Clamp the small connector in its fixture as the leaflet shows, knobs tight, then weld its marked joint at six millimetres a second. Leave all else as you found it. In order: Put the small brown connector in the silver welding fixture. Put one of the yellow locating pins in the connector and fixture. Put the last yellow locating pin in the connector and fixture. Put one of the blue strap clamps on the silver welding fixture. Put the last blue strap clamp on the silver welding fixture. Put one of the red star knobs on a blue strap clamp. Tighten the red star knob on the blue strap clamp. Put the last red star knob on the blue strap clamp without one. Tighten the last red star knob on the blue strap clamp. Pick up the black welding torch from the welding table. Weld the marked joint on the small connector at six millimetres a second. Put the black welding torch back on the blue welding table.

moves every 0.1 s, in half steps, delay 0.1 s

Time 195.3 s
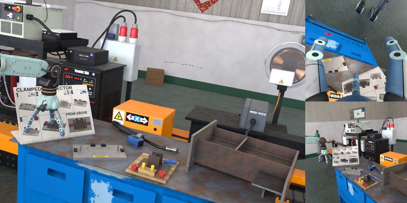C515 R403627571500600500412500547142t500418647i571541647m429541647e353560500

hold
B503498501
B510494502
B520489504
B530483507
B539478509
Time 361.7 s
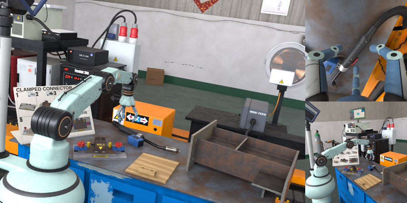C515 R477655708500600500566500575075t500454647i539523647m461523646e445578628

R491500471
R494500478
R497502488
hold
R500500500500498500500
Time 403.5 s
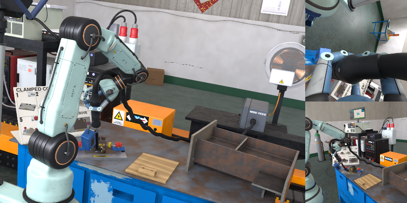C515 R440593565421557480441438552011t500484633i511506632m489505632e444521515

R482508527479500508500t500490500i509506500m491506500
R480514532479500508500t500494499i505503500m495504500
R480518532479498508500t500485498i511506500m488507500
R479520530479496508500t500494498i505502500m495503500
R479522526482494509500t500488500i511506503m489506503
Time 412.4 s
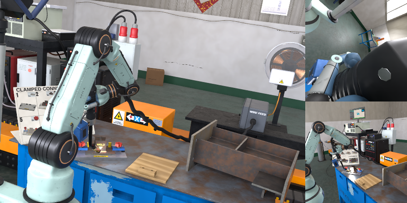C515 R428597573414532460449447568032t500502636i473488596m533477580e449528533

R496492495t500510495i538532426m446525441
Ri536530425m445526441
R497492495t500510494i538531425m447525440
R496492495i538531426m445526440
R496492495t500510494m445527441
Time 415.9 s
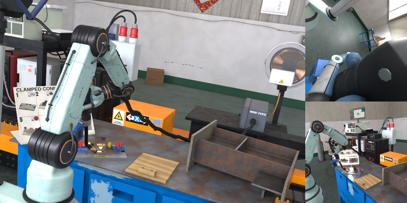C515 R423599572415535461448447567032t500502636i474488597m534477580e447527532

Rt500498500i523510425m467525441
Rt500490505i507501440m484514453
Rt500473513i495495481m496505489
Rt500450515i512506529m484510538
Rt500435507i558533555m441534569
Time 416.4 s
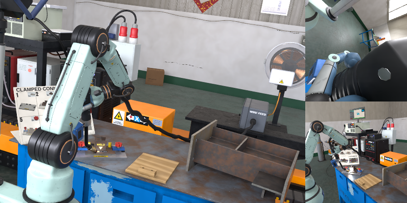C515 R423599572415535461448446566047t500475649i472489602m533477585e447527531

Rt500446499i589548547m402558565
Rt500466494i578543526m413552541
Rt500481494i552526500m445537506
Rt500488496i528513494m472520493
Ri515506495
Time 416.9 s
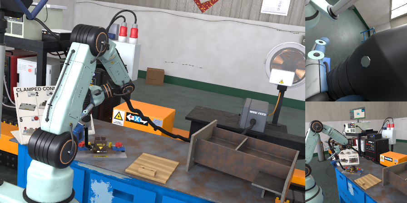C515 R424599572415538463447446566131t500417646i560536650m441532651e447527530

hold
Rt500504501i492495498m507496498
Rt500506502
Ri491494499
Ri491494499m508496499
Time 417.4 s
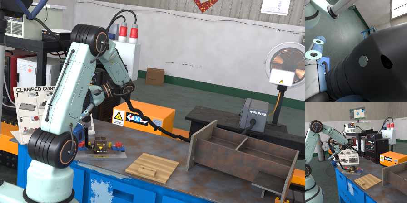C515 R424599572415538463447446566134t500416646i561535647m439535647e447526530

Ri489494500m509495500
Ri489494501m510494500
Ri489494501m510494500
Ri489494500m510494500
Ri490494500m510494500
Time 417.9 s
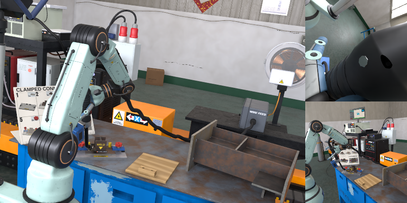C515 R424599572415538463447446566113t500417646i547527647m451528647e447526530

Ri490494496m510494498
Ri490494491m510494494
Ri495497495m510494491
Ri496498494m505497494
Rt500508501i498499500m502499500
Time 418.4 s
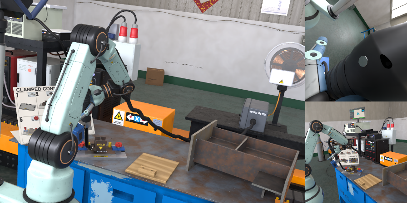C515 R424599572415538463447446566090t500417646i533519640m467519640e447526530

Rt500515502i494496499m504498502
Ri495497500
Rt500512500i493496493m507496494
Rt500509500i494496492m506496492
Rt500508499i495497492m505497491
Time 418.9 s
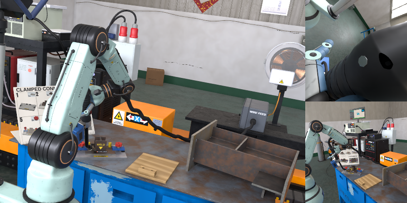C515 R424599572415538463447446566068t500434648i525515636m473515638e447526530

Rt500509500i494496496m506496494
Rt500509499i493496498m507496496
hold
hold
Rm501500500
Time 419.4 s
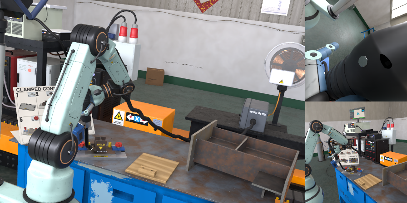C515 R424599572415538463447446566047t500446647i517509630m482510630e447526530

hold
hold
hold
hold
hold
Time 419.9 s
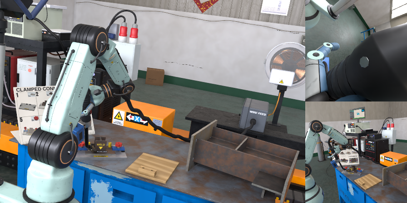C515 R424599572415538463447446566046t500446646i516509630m483510630e447526530

hold
hold
hold
hold
hold
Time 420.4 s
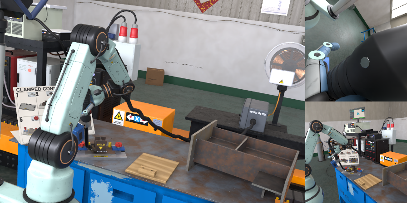C515 R424599572415538463447446566046t500446646i516509630m483510630e447526530

hold
hold
hold
hold
hold
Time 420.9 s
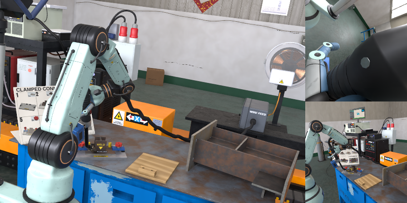C515 R424599572415538463447446566046t500446646i516509630m483510630e447526530

hold
hold
hold
hold
hold
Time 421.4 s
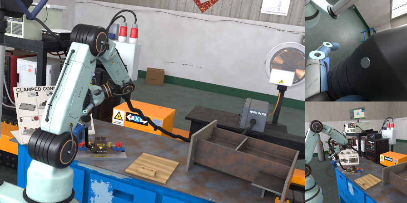C515 R424599572415538463447446566046t500446646i516509630m483510630e447526530

hold
hold
hold
hold
hold
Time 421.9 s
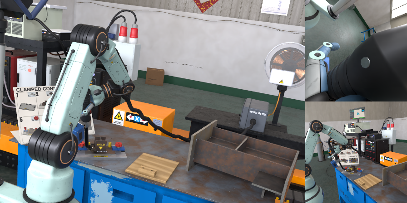C515 R424599572415538463447446566046t500446646i516509630m483510630e447526530

hold
hold
hold
hold
hold
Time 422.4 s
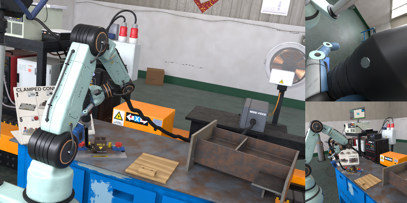C515 R424599572415538463447446566046t500446646i516509630m483510630e447526530

hold
hold
hold
hold
hold
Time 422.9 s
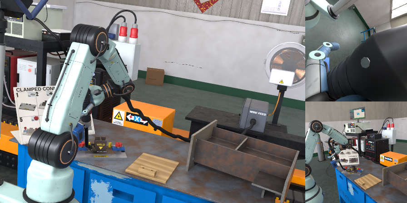C515 R424599572415538463447446566046t500446646i516509630m483510630e447526530

hold
hold
hold
hold
hold
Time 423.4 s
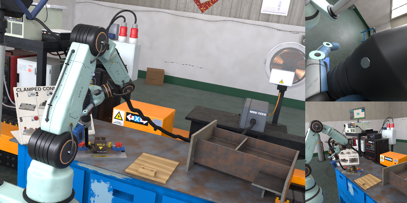C515 R424599572415538463447446566046t500446646i516509630m483510630e447526530

hold
hold
hold
hold
hold
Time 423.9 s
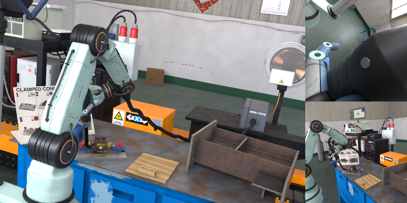C515 R424599572415538463447446566046t500446646i516509630m483510630e447526530

hold
hold
hold
hold
hold
